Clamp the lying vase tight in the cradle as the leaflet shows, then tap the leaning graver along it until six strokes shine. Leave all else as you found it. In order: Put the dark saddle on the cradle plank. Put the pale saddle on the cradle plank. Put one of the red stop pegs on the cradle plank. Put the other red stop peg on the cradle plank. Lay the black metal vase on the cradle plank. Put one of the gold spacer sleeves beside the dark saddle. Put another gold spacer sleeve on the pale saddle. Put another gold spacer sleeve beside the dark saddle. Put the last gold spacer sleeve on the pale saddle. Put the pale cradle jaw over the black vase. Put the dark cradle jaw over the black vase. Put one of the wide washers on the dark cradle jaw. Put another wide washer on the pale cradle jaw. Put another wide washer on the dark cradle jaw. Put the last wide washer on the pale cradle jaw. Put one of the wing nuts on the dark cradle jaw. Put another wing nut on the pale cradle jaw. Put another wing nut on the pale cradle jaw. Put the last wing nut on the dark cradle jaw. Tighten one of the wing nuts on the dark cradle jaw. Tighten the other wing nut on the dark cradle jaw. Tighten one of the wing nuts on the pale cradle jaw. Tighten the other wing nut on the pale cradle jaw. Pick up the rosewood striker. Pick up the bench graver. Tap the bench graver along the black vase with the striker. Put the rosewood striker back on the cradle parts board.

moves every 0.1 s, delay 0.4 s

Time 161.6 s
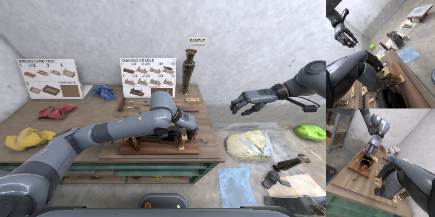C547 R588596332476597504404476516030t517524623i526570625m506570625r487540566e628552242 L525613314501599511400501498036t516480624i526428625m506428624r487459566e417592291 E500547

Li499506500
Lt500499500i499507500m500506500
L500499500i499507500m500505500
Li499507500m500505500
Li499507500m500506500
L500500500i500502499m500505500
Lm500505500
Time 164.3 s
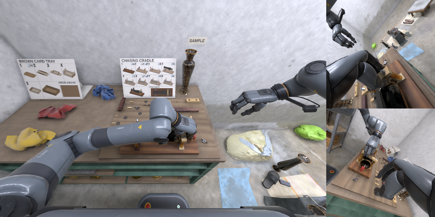C547 R588596332476597504404476516030t517524623i526570625m506570625r487540566e628552242 L525617314501598519400501499019t516476624i525441625m506440624r487458557e416594290 E500547

hold
Lt502485497i499510497m500506498r500499500
L499502501t501494499i500504499m500502499
Lt500501500i500499500m500499500r500501500
L499501501t500501500m500499500r500501500
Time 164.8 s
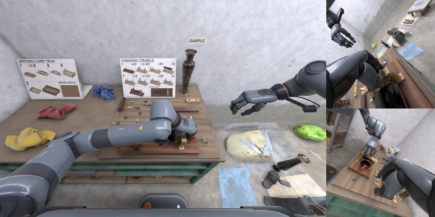C547 R588596332476597504404476516030t517524623i526570625m506570625r487540566e628552242 L525618314501598519400501499019t516476624i525441625m506440624r487458557e416594289 E500547

Lt500502500i500499500m500498500
L499499500t500503500i500498500m500498500
L499492500t499506500i500495500m500495500r500500501
L500484500t499510500i501485499m500489500r500501505
L499471500t500507500i501488499r500501507
L496464502500499499500t500501500i501493499r500501507
L490472507499492499500t501496500r500500505
L483485513499483500500t500495500r500500503
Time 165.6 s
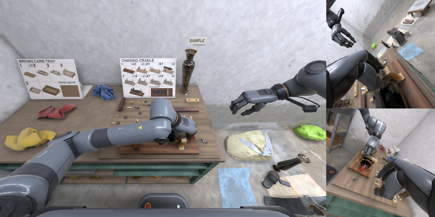C547 R588596332476597504404476516030t517524623i526570625m506570625r487540566e628552242 L525616314501598519400501498026t517479624i525437626m506436625r487459557e416594290 E500547

L477497517499478499500t500496500r500500502
L474505520499476499500
L473508521498475499500
L472509521498474499500
L473509521499475499500
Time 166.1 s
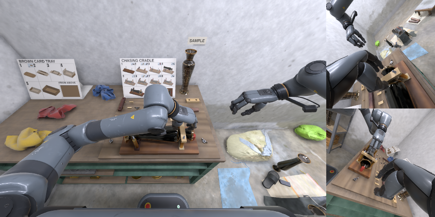C547 R588596332476597504404476516030t517524623i526570625m506570625r487540566e628552242 L521603317500598518401502486039t517482624i526426625m506427625r487460565e415589293 E500547

L473509521499475500500
L473508521499475500500
L473508521499475499500
L472508521499475499500
L472508522499475499500
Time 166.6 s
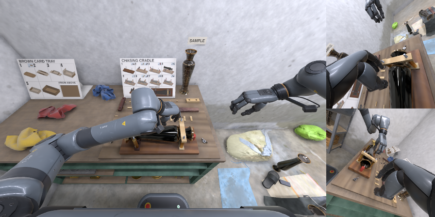C547 R588596332476597504404476516030t517524623i526570625m506570625r487540566e628552242 L506606328495599514418504444037t517480624i526426625m506427625r487460566e408593285 E500547

L472509521499475500500
L473509521499476500500
L473508521499476499500
L473508521499475499500
L473509521499475499500
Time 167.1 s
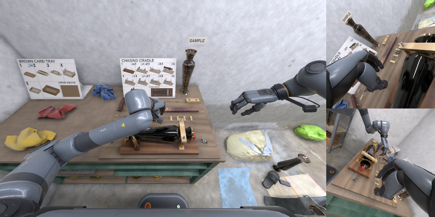C547 R588596332476597504404476516030t517524623i526570625m506570625r487540566e628552242 L491611339491599508452503412037t517480624i526426625m506427625r487460566e405595280 E500547

L472509521499475499500
L472508521500475499500
L472508520501475499500
L472508521501475499500
L473509520501476499500
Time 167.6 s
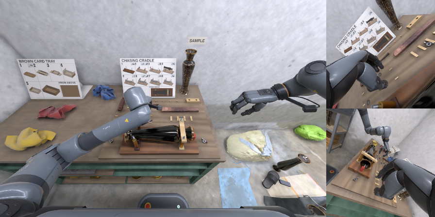C547 R588596332476597504404476516030t517524623i526570625m506570625r487540566e628552242 L476616350491600502496501400037t517480624i526426625m506427625r487460566e407598279 E500547

L473508520501476500500
L472508521501475500500
L472508521501475499500
L472509520502475499500e509497510
L472509520501475499500e510495511
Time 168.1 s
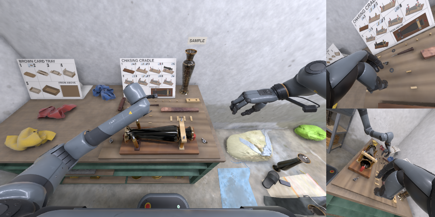C547 R588596332476597504404476516030t517524623i526570625m506570625r487540566e628552242 L463620360494600499537501407037t517480624i526426625m506427625r487460566e410600280 E500547

L473509520501476499500e513495512
L473508520501475499500e514494513
L473509520501475499500
L472508521501475499500
L474508520501476499500
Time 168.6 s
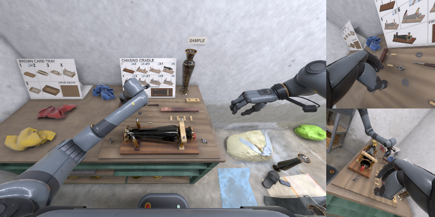C547 R588596332476597504404476516030t517524623i526570625m506570625r487540566e628552242 L446625372496600498578502437037t517480624i526426625m506427625r487460566e416599285 E500547

L478507517501480500500
L482506514501484500500
L487504509501488500500
L491502506501492500500
L495502504501495500500
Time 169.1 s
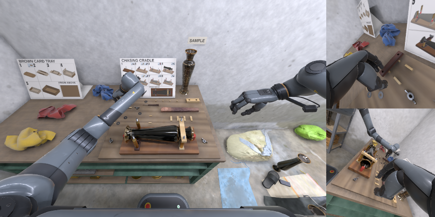C547 R588596332476597504404476516030t517524623i526570625m506570625r487540566e628552242 L431629383499600499598500479037t517480624i526426625m506427625r487460566e425594293 E500547

L496501503501497500500
hold
L499500500500500500500
hold
hold
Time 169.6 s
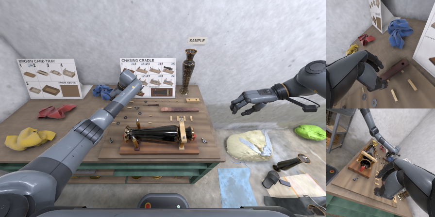C547 R588596332476597504404476516030t517524623i526570625m506570625r487540566e628552242 L424631388500600500600500499037t517480624i526426625m506427625r487460566e431589299 E500547

hold
L498505499
L496511497500501500500
L495517496499502500500
L495520497
L497518498
L499513499
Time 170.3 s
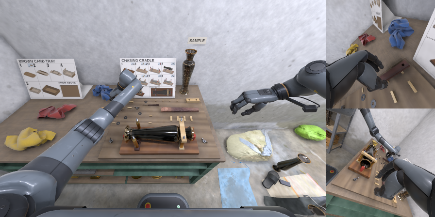C547 R588596332476597504404476516030t517524623i526570625m506570625r487540566e628552242 L423632388500600501600500500037t517480624i526426625m506427625r487460566e431589299 E500547

L500509500
L500506499
hold
hold
L500500500
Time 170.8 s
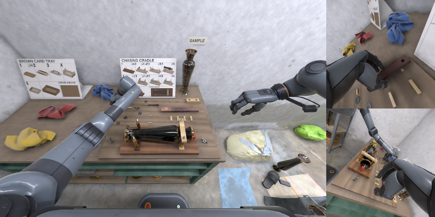C547 R588596332476597504404476516030t517524623i526570625m506570625r487540566e628552242 L422641387500600500600500498037t517480624i526426625m506427625r487460566e431591297 E500547

hold
Lt500497500i500503500m500503500
Lt500495500i500505500m500505500
Lt500495500m500505500
Lt500495500i500505500m500505500
Lt500501500i500505500m500505500
Lt500501500i500505500m500505500
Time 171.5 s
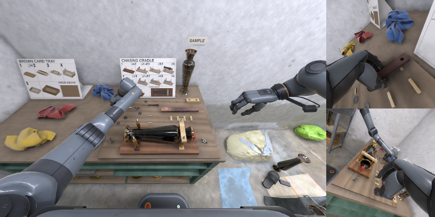C547 R588596332476597504404476516030t517524623i526570625m506570625r487540566e628552242 L422642386500600500600500498034t517478624i526428625m506428625r487460566e431592297 E500547

Li500505500m500505500
Li499505500m500500499
Li499505500
Lt500497500i500501500m500502500
Lt501487497i500504498m500507498r500500499
